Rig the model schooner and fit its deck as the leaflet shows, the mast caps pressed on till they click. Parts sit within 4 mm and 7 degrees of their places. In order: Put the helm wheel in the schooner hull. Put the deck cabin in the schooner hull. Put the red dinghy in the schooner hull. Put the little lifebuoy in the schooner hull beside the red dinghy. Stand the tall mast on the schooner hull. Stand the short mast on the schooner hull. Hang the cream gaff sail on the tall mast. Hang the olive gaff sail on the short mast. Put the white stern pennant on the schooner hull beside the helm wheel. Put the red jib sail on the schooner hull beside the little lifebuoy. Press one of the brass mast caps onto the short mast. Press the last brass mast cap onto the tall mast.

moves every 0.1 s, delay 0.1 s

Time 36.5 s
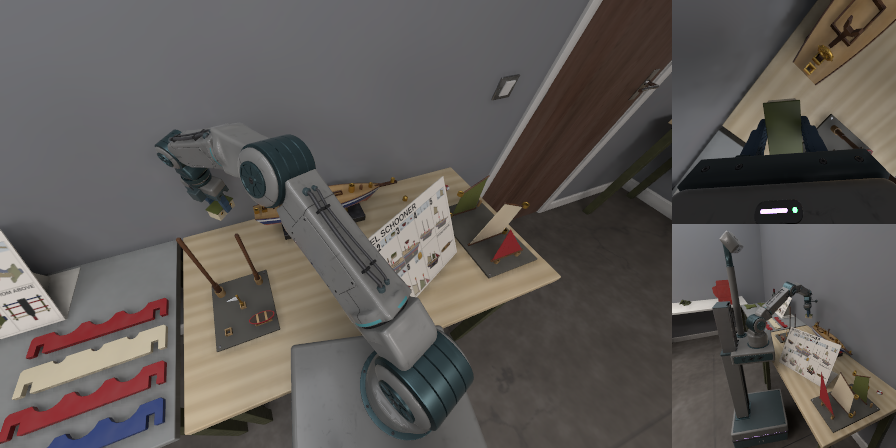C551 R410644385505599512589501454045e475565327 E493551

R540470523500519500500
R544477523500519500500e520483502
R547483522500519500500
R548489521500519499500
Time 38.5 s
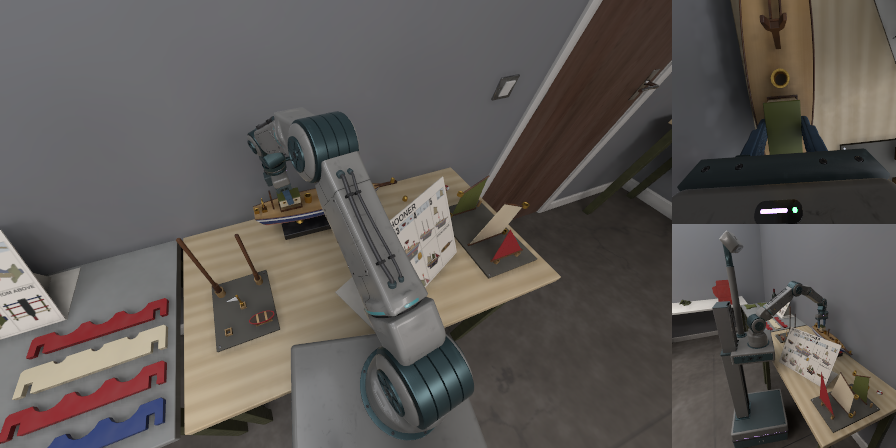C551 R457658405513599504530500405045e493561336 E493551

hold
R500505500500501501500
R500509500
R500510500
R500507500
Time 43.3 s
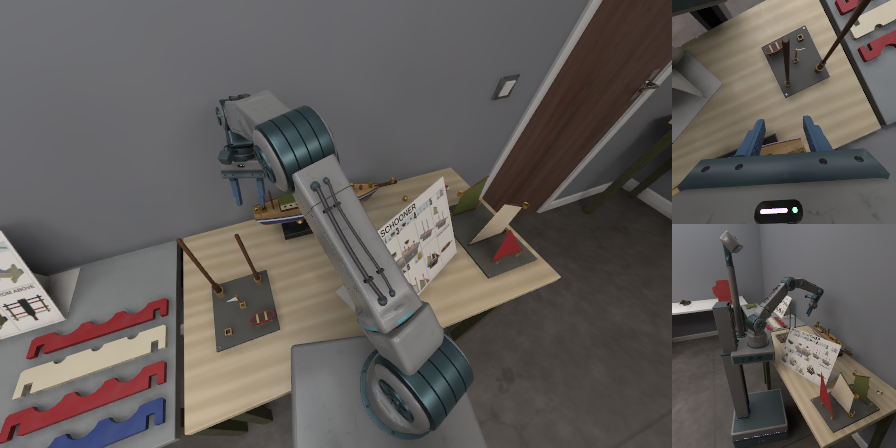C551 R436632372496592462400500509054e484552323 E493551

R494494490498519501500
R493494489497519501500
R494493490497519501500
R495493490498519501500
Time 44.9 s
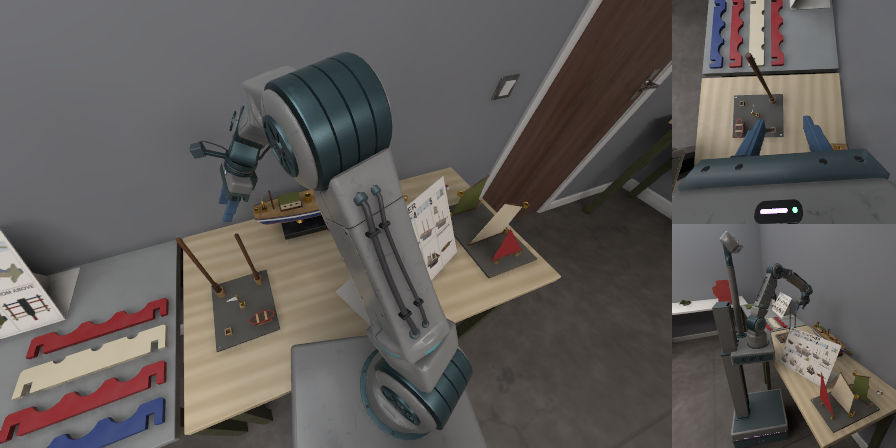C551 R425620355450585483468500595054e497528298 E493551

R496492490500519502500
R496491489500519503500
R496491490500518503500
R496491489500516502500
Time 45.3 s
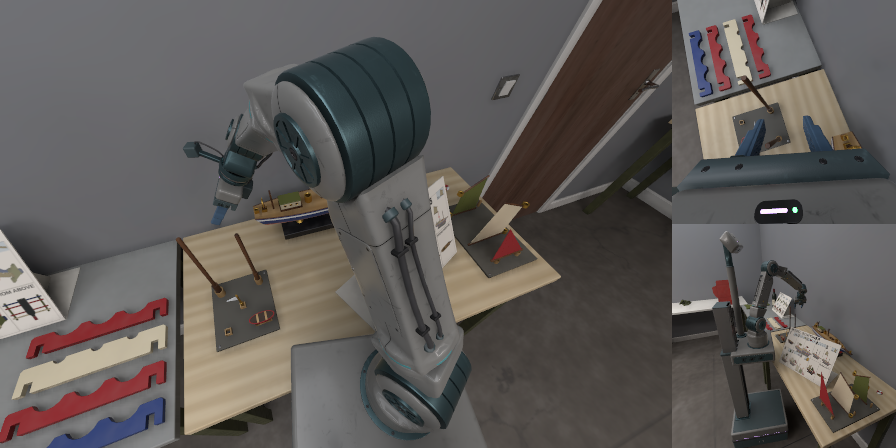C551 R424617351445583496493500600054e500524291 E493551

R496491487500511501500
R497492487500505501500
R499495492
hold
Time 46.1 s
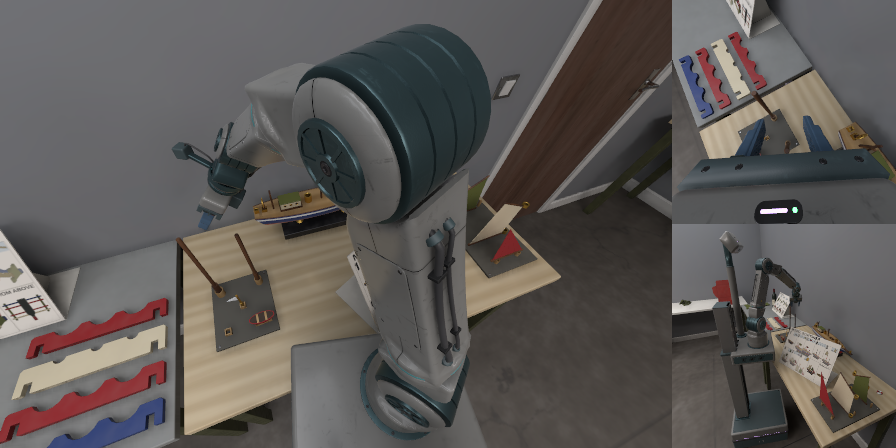C551 R422613345443582505509500600054e505521284 E493551

B490500517
B484500527
R500499498 B479499537
B474499545
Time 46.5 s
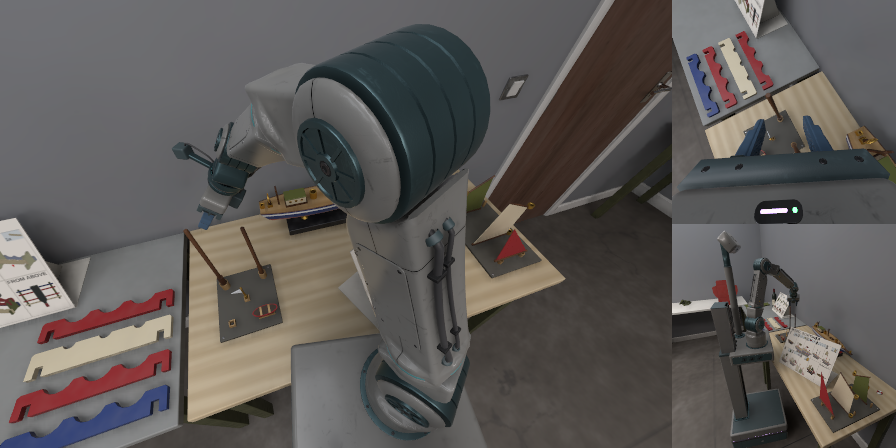C551 R422613345443582505509500600054e505521282 E493551

R499500498 B469498551
B465498557
B461498563
B457497568
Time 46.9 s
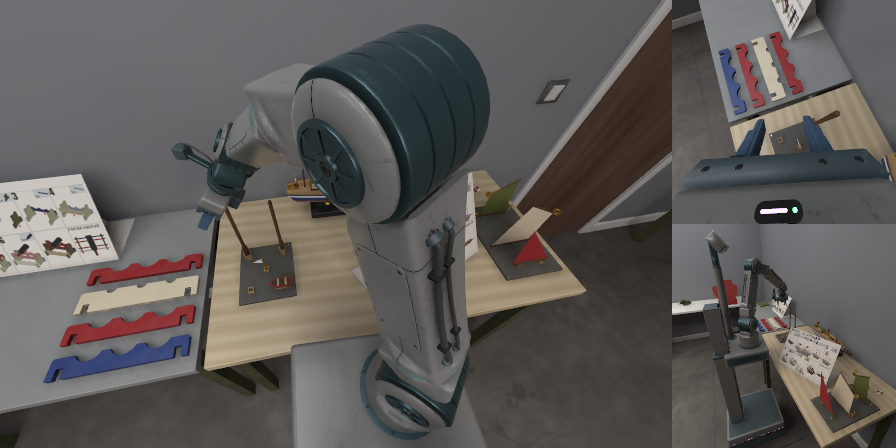C551 R422613345443582505509500600054e505521284 E493551

B454497574
R500499498 B452496579
B451496581
B449496583
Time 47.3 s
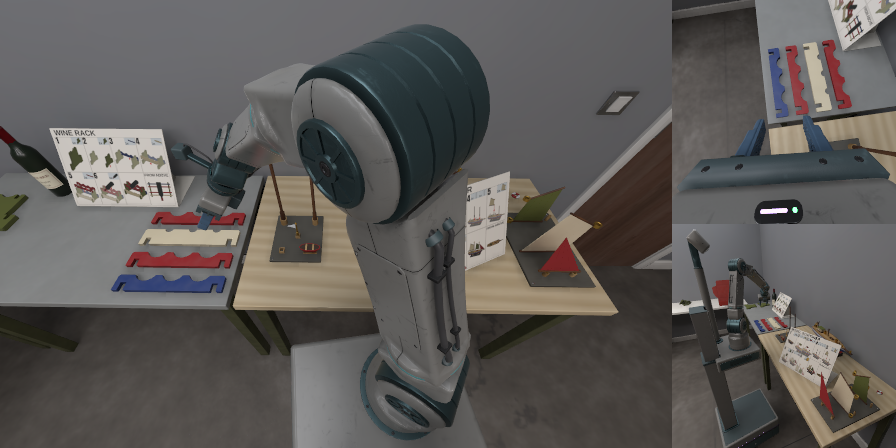C551 R422613345443582505509500600054e505521284 E493551

B448496582
B448495583
B449495583
B450496579
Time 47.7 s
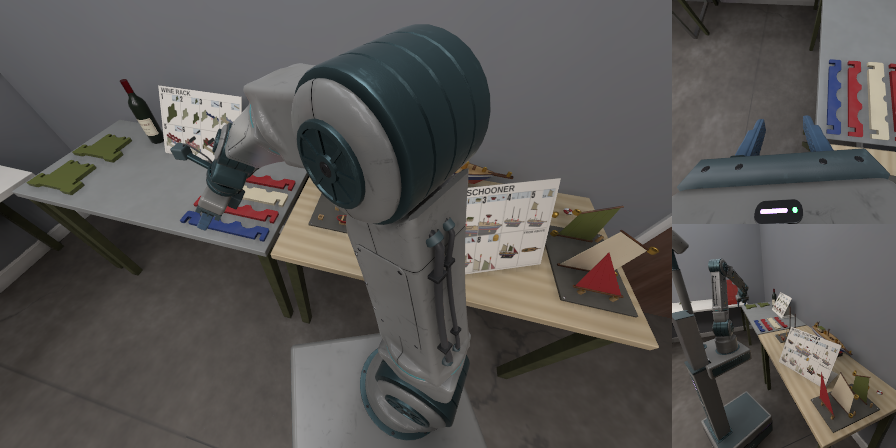C551 R422613345443582505509500600054e504521280 E493551

B451496575
B453496573
B457496570
B460497563
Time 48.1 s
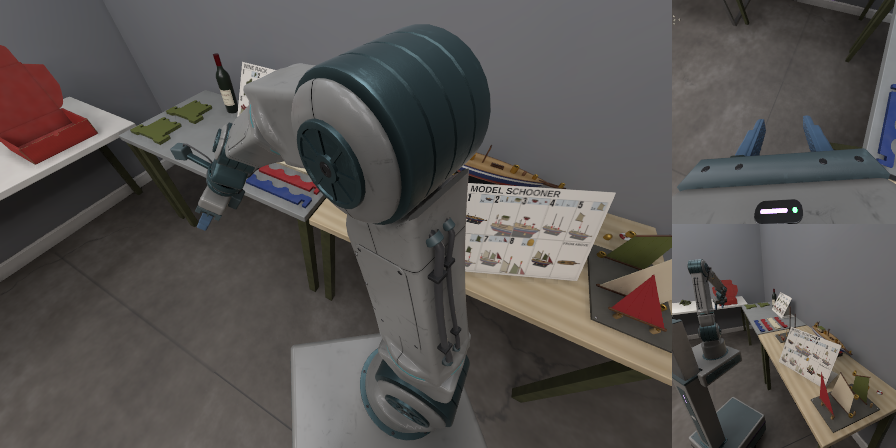C551 R422613345443582505509500600054e505521281 E493551

R501500502 B463497556
B467498550
R501500500 B472498543
B478498535
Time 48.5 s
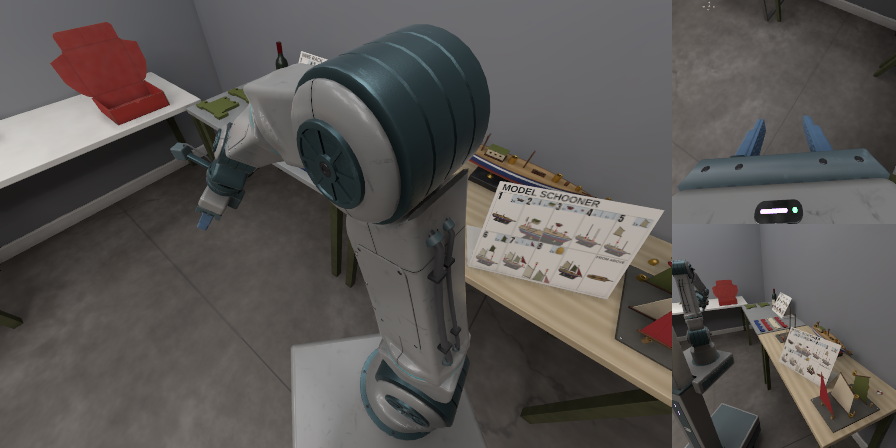C551 R422613345443582505509500600054e505521284 E493551

R501500502 B483498528
B488499520
B492499511
R501500502
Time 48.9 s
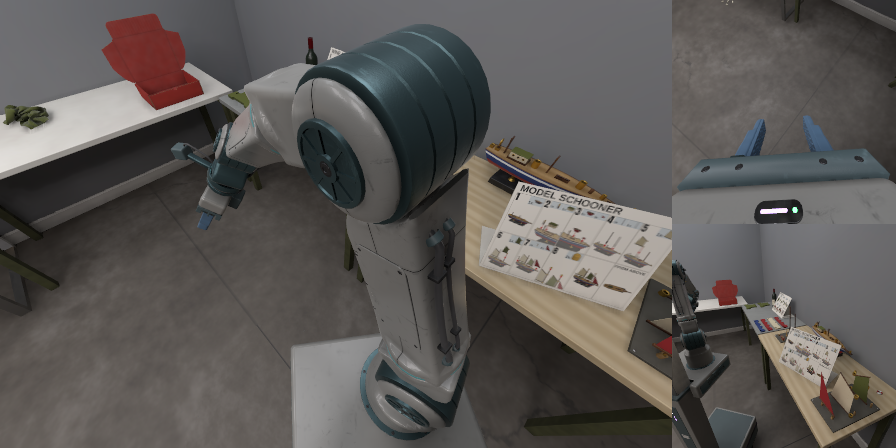C551 R422613345443582505509500600054e505521284 E493551

B500499497
B501499491
B501499485
B500499478
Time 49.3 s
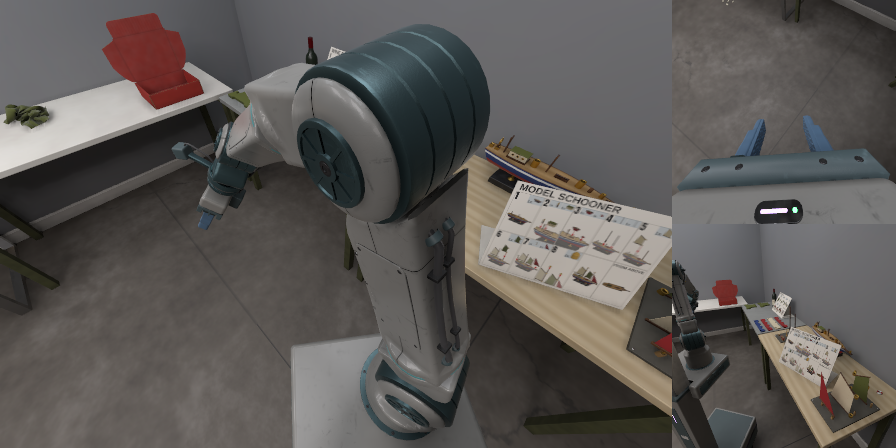C551 R422613345443582505509500600054e505521284 E493551

R501500500 B500499471
B500499465
B500499459
R501500501500501500500 B500499454
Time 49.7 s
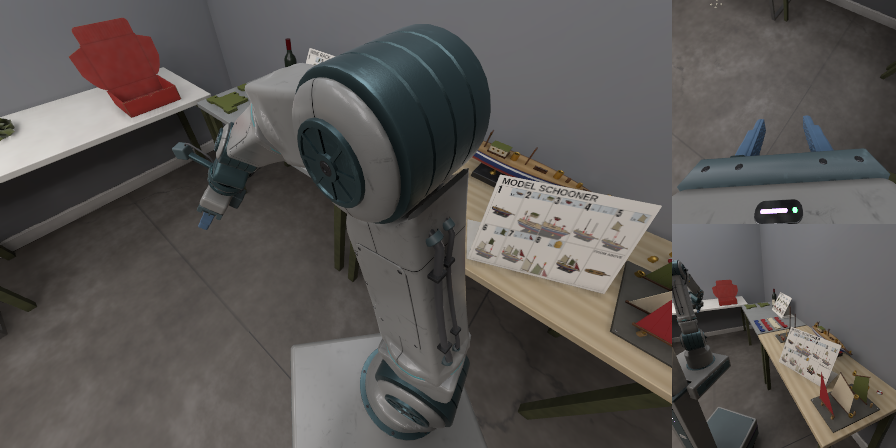C551 R422613346443582505509500600054e506521284 E493551

B500499448
B499499444
B499499439
B499499434
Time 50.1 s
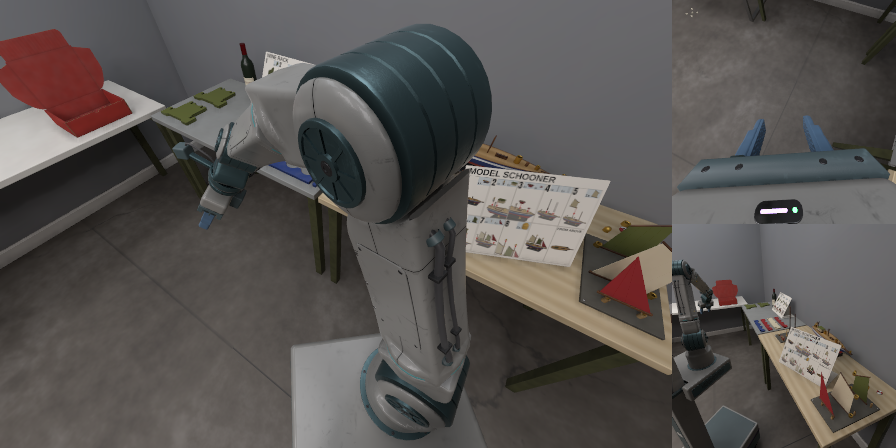C551 R422613346443582506510500599054e505521284 E493551

B500499430
B500499427
B499499423
B499499420
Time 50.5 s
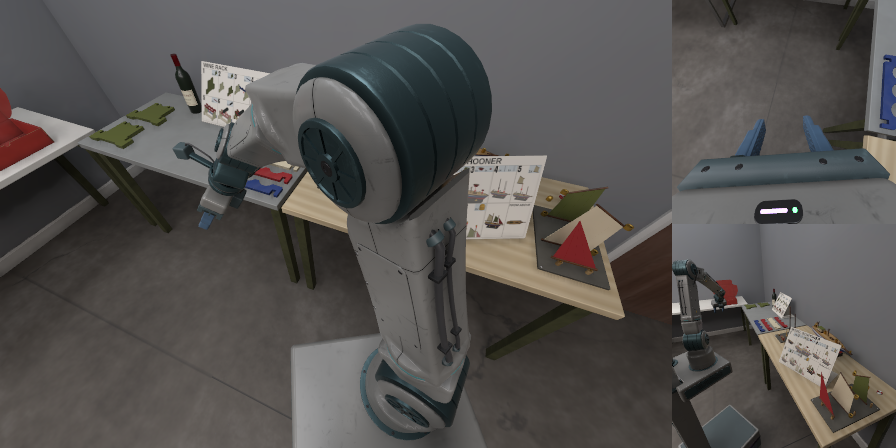C551 R422613346443582506510500599054e506521285 E493551

R501499500 B499499417
B499499416
B499498415
B499498413
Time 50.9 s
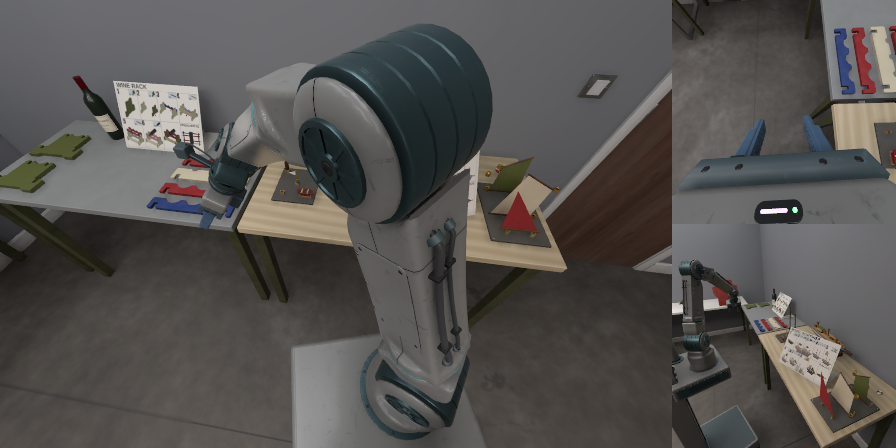C551 R423613346443582506510500599054e506521285 E493551

B499498412
B499498412
B498498413
B498498414
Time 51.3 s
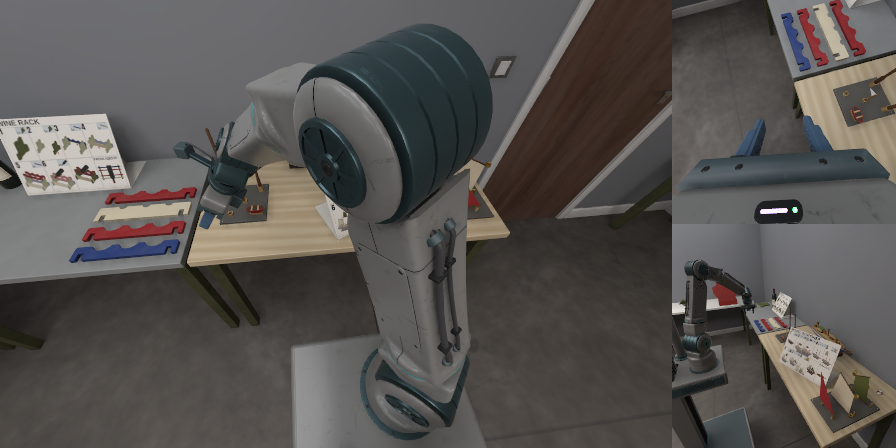C551 R423613346443582506510500599054e506521285 E493551

B499498414
B499498415
B499498419
B499498422
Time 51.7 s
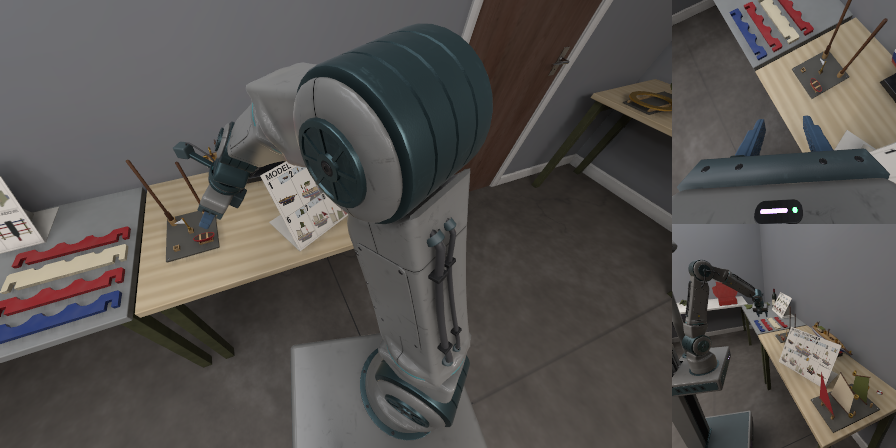C551 R423613346443582506510500599054e505521284 E493551

B499498424
B499498427
B499497431
B499497436
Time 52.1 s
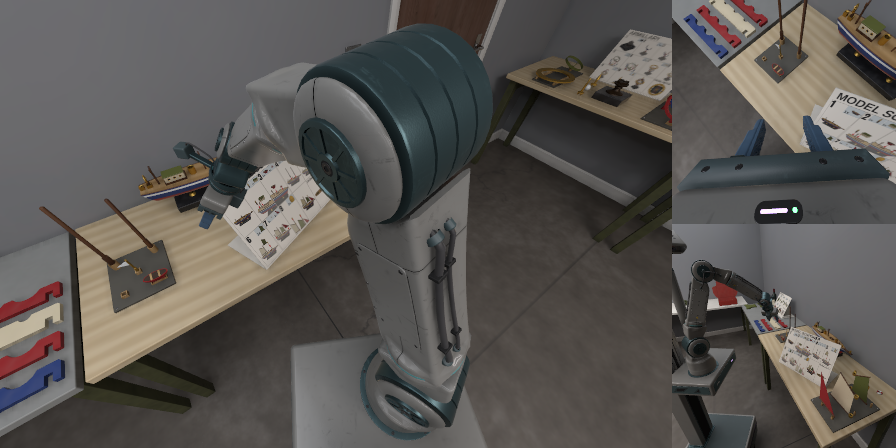C551 R423613346443582506510500599054e506521285 E493551

B499497441
B499497445
B500497450
R500500499 B500497455
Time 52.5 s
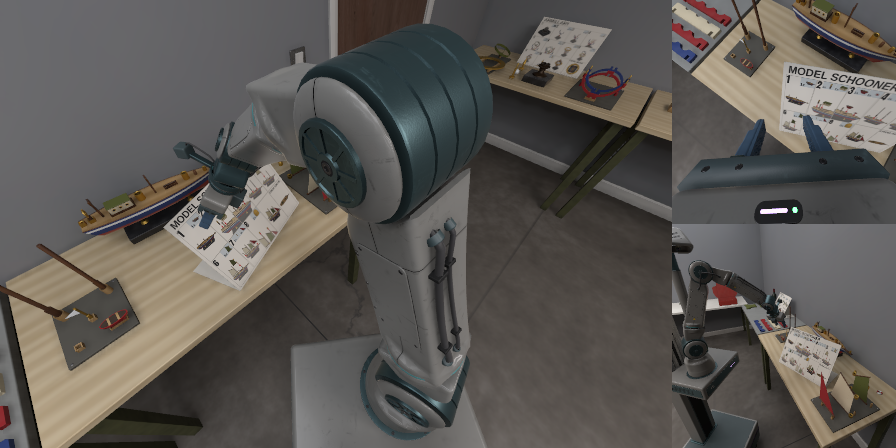C551 R423613346443582506510500599054e506521285 E493551

B500497462
R499500499 B500497468
B500497473
B500497479
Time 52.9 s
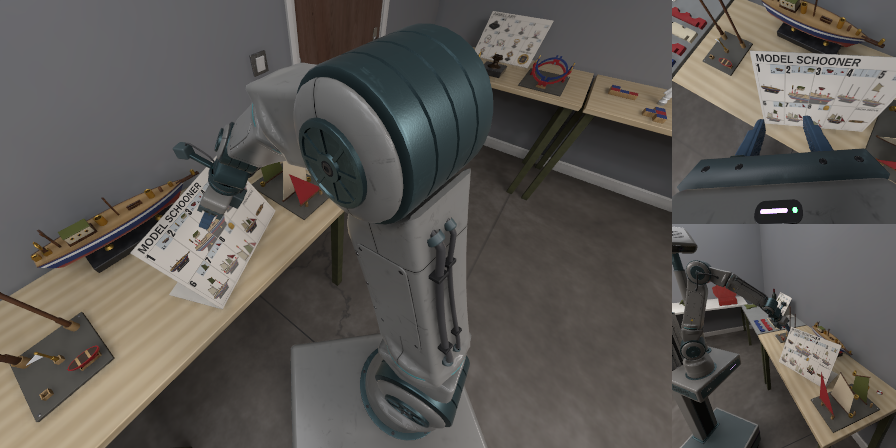C551 R422613346443582506510500599054e505521284 E493551

B500497486
R499500499 B500497492
B501497499
B504497507
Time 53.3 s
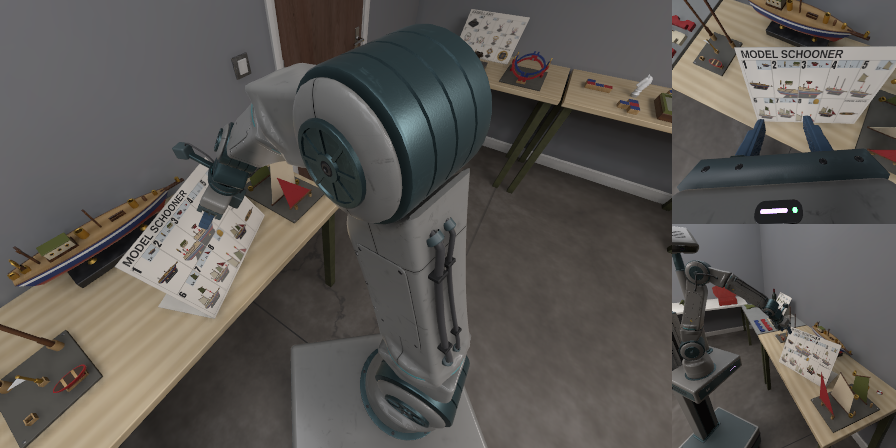C551 R422613345443582506510500599054e505521284 E493551

B510497518
B517498531
R500500500500499500500 B524499546
B531500560
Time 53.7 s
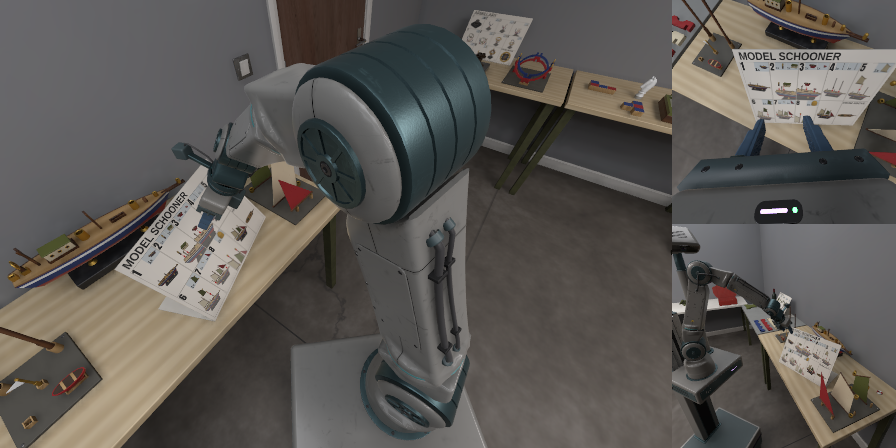C551 R422613346443582506510500599054e505521284 E493551

R499500499 B536501572
B541502580
B546503586
B551504590
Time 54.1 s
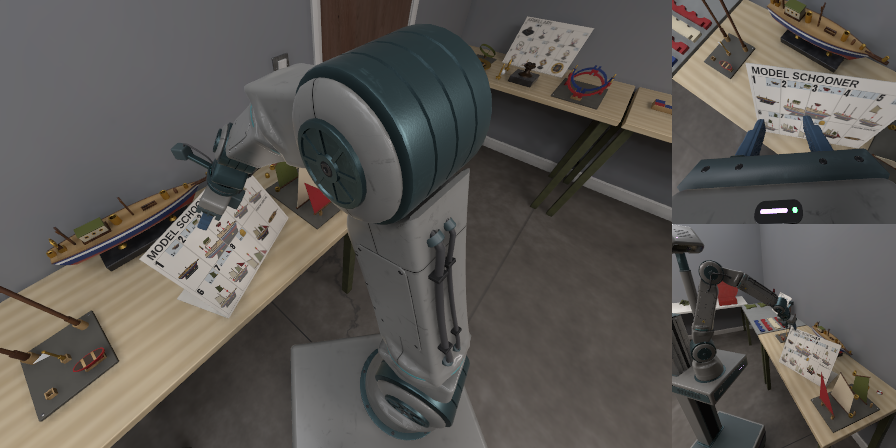C551 R422613345443582506509500600054e504521286 E493551

B554505594
R499500500 B556506595
B557507595
B558507593
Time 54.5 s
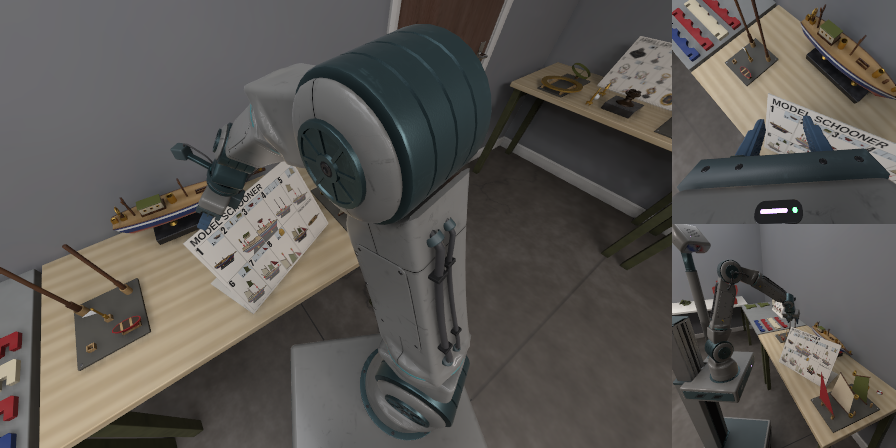C551 R422613345443582505509500600054e503521286 E493551

B558507590
B557507586
B554507582
B552507576
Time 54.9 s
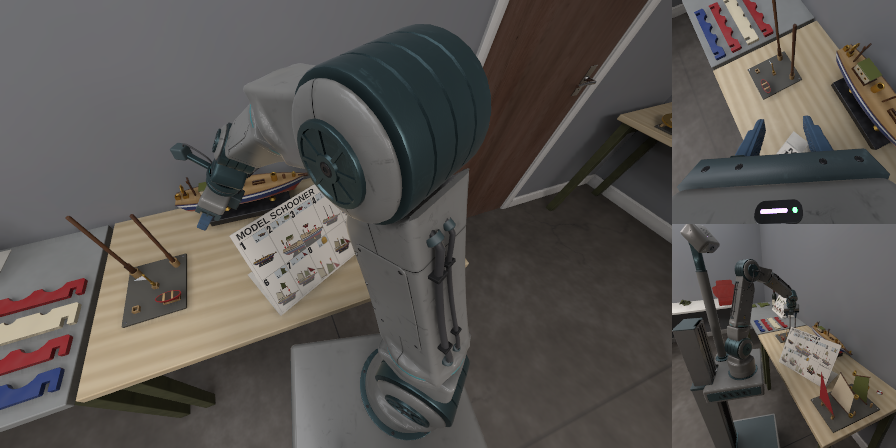C551 R422613345443582505509500600054e505521284 E493551

B549506569
B545505561
R501500501 B539505553
B534504546
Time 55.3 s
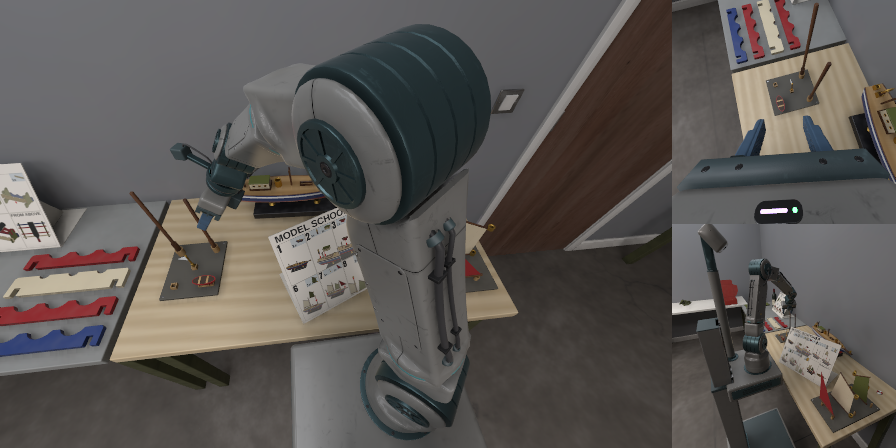C551 R422613345443582505509500600054e504521285 E493551

B529504536
B523503526
R501500500 B516503517
R502499500 B509503508
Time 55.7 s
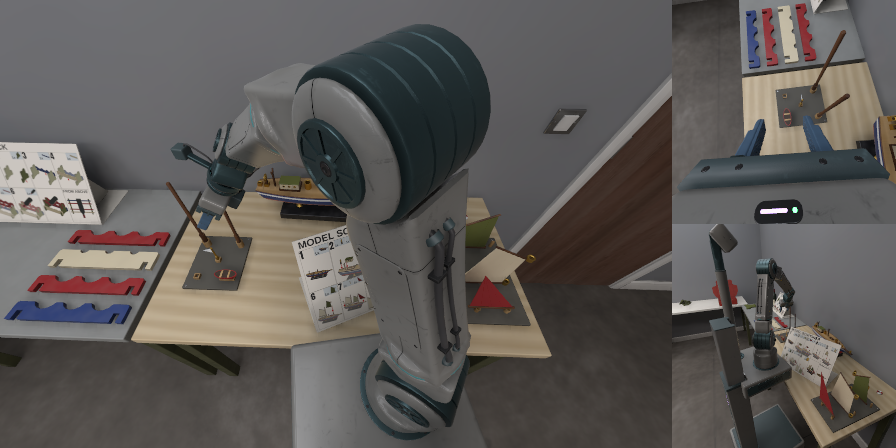C551 R422613345443582505509500600054e505521284 E493551

hold
hold
hold
hold
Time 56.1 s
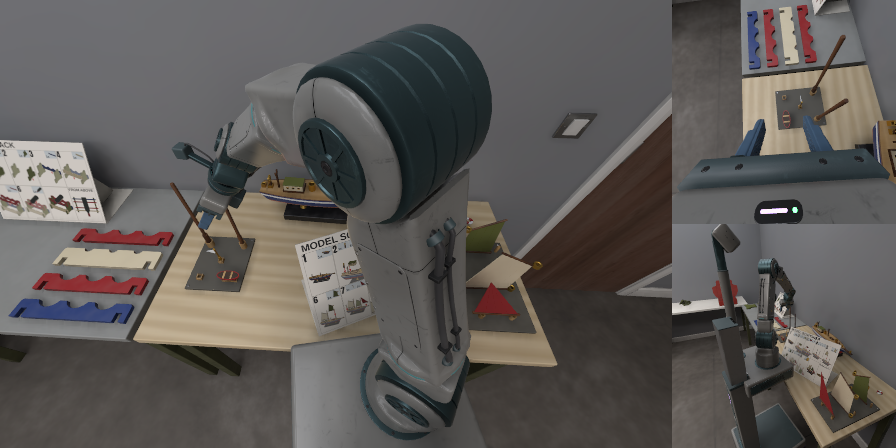C551 R422613345443582505509500600054e505521284 E493551

hold
hold
hold
hold
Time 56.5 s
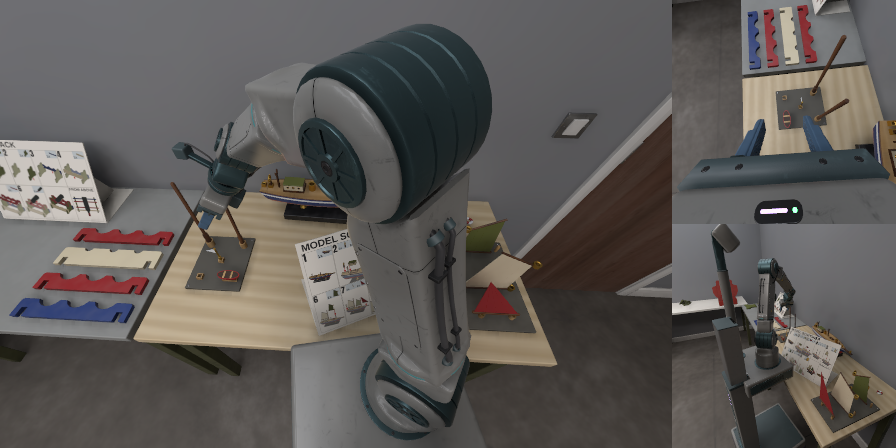C551 R422613345443582505509500600054e505521284 E493551

hold
R500500500
R500502500 B500500500
R499510500
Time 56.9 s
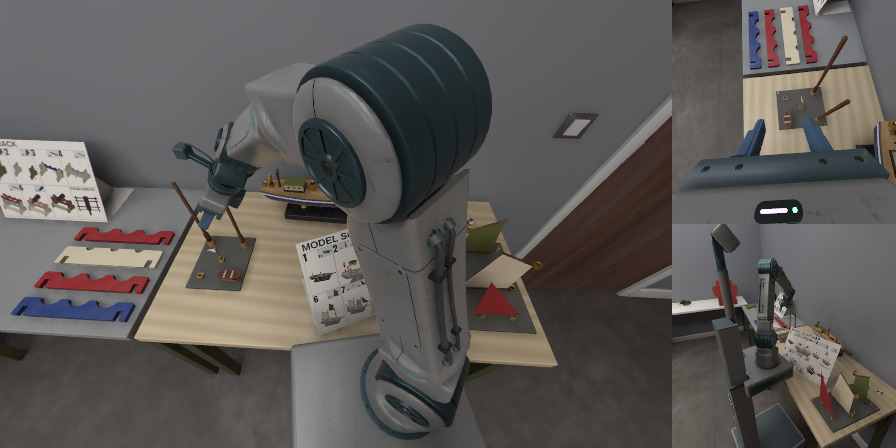C551 R422613345443582506509500600054e505521284 E493551

R499520501
R498531502
R497540502500499500500
R496546502
